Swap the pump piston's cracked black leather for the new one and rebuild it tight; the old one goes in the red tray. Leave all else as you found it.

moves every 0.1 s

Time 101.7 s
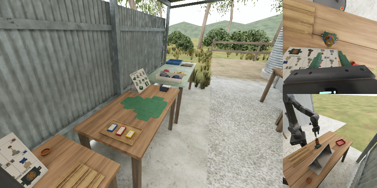C526 R356628284500600500488500401056e434522270 E463526

hold
E502501
E516506
E543517
E577531
E609544
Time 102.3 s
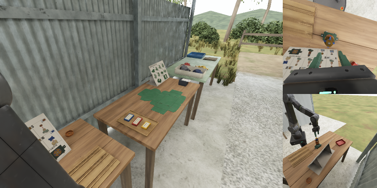C531 R370627312500600500468500405056e444520283 E475530

E632553
E643558
E642557
E627552
E601541
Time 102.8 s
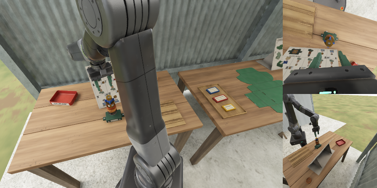C548 R460620379500600500414500449056e496513308 E516547

E566527
hold
hold
hold
hold
hold
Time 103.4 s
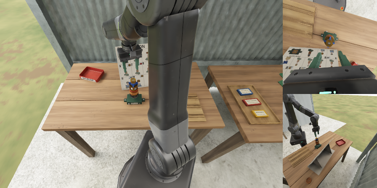C552 R486618384500600500406500465056e510511309 E526551

hold
R502503496
R504507493
R506516489
R506523487
R505527489
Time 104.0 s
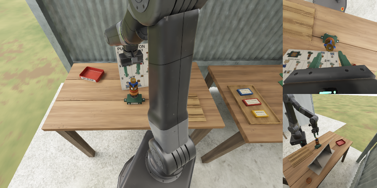C552 R487625381500600500406500465056e510511309 E526551

R503527494
R502521498
R501513499
hold
R501501499500500501500
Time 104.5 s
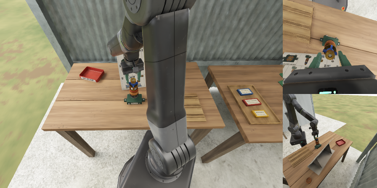C552 R488634379500600500406500465056e507513313 E526551

hold
R501499500500500500460
R500499499500500500460
R500499499500500500460
R501499499500500500460
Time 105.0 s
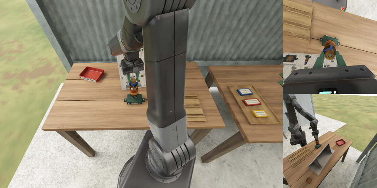C552 R488634379500600500406500465037e507513313 E526551

R501499499500500500469
hold
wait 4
R501499500500475500500
R501499500500450500500
R501499500500440500500
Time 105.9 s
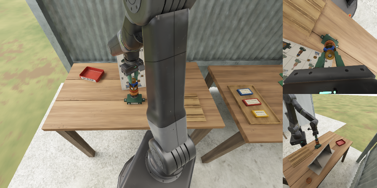C552 R488634379500600500431500427030e507513314 E526551

R501499500500439500500
R501499500500439500500
R501499500500439500500
R501499500500440500500
R501499500500440500500
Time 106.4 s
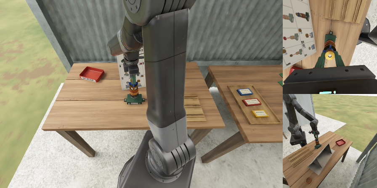C552 R488634379500600500535500406030e507513314 E526551

R501499500500439500500
R501499500500439500500
R501499500500440500500
R501499500500440500500
R501499500500440500500
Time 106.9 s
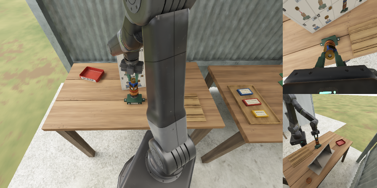C552 R488634379500600500600500490030e507513314 E526551

R501499500500444500510
R501499500500464500500
R501499500500486500500
hold
hold
R501500499
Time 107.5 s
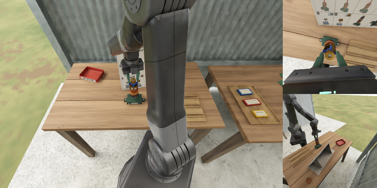C552 R488634379500600500594500533040e507513314 E526551

hold
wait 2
R501499499500525500500
R501499499500550500500
R501500499500560500500
R501500499500561500500
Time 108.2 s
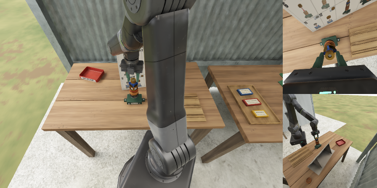C552 R488634379500600499597500476040e507513314 E526551

R501499499501561500500
R501499499501561500500
R501499499500561500500
R500500500500561500500
R500500500500560500500
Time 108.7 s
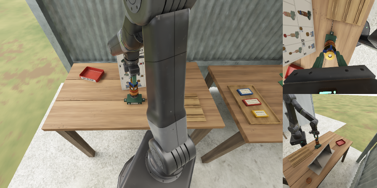C552 R488634379500600500520500402040e507513313 E526551

R501499499500560500500
R501499499500561500500
R501499499500561500500
R501500499500561501500
R501500499500561501500
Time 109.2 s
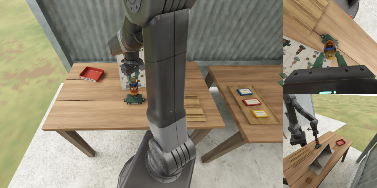C552 R488634379500600500421500439040e507513313 E526551

R501499499500561500500
R500499500500561500500
R500499500500561500500
R501500499500561500500
R501500499500560500500
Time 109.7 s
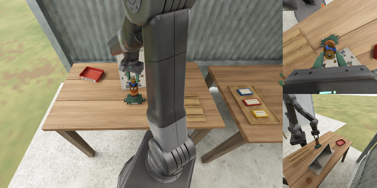C552 R488634379500600500411500546040e507513313 E526551

R501500499500560500500
R501499499500561500500
R501499499500561500500
R501499499501561500500
R501500499501561500500
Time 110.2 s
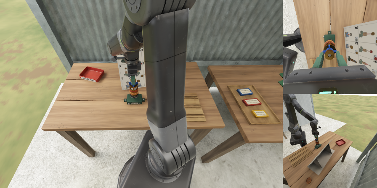C552 R488634379500600500502500600040e507513313 E526551

R501499499500561500500
R501499500500557501460
R501500500500536500500
R501500499500513500500
hold
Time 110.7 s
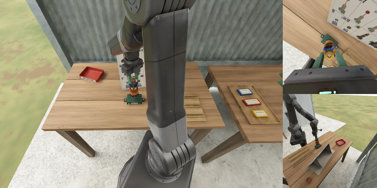C552 R488634379500600500571500570040e507513314 E526551

hold
hold
hold
hold
R501499500500496500500
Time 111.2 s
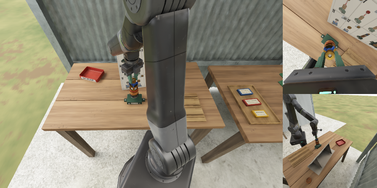C552 R488634379500600500571500570030e507513314 E526551

R501499500500475500500
R501499500500452500500
R501499500500441500500
R501499500500439500500
R501499500500439500500
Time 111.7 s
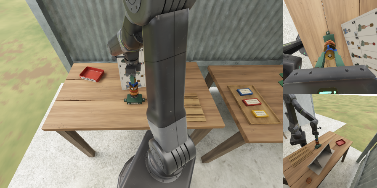C552 R488634379500600500499500600030e507513314 E526551

R501499500500439500500
R501499500500438500500
R501499500500438500500
R501499500500439500500
R501499500500439500500
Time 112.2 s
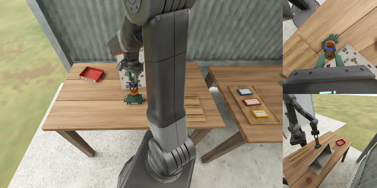C552 R488634379500600500410500543030e507513313 E526551

R501499500500438500500
R501499500500439500500
R501499500500439500500
R501499500500439500500
R501499500500439500500
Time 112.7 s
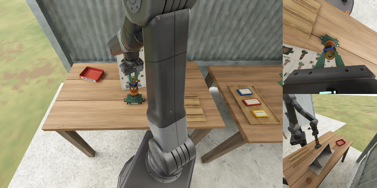C552 R488634379500600500423500437030e507513313 E526551

R501499500500439500500
R501499500500439500500
R501499500500439500500
R501499500500439500500
R501499500500439500500
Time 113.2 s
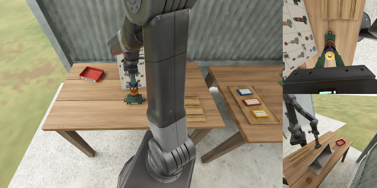C552 R488634379500600500524500403030e507513313 E526551

R501499500500439500500
R501499500500439500500
R501499500500439500500
R501499500500439500500
R501499500500439500500
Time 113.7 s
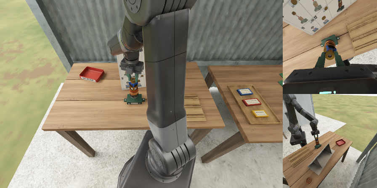C552 R488634379500600500598500480030e507513313 E526551

R501499500500443500510
R501499500500464500500
hold
R501500500500498500500
hold
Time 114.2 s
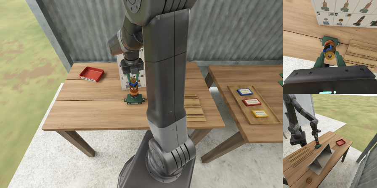C552 R488634379500600500594500533036e507513314 E526551

hold
hold
hold
hold
R501499499500523500500
R501499499500547500500
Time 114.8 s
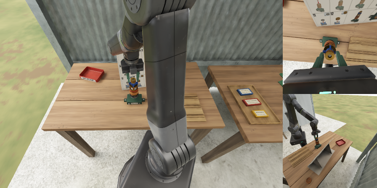C552 R488634379500600500599500511040e507513314 E526551

R501499499500556500500
R501499499500556500500
R501499499500556500500
R501500499500557500500
R501500499500557500500
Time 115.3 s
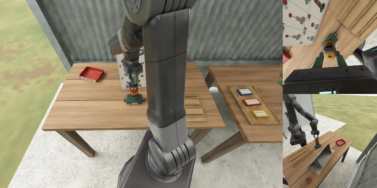C552 R488634379500600500560500420040e507513313 E526551

R501500499500556500500
R501499499500556500500
R501499499500557500500
R501499499500557500500
R500499500500556500500
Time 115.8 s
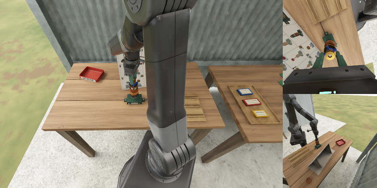C552 R488634379500600500461500408040e508513313 E526551

R500499500500556500500
R501500499500557500500
R501500499500557500500
R501499499500556500500
R501499499500556500500
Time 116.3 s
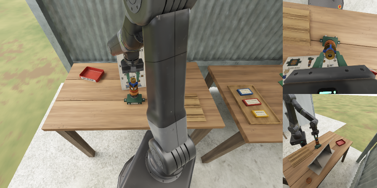C552 R488634379500600500401500487040e507513313 E526551

R501500499500557500500
R500500499500557500500
R500499500500556501500
R501499500500556501500
R501499499500557500500
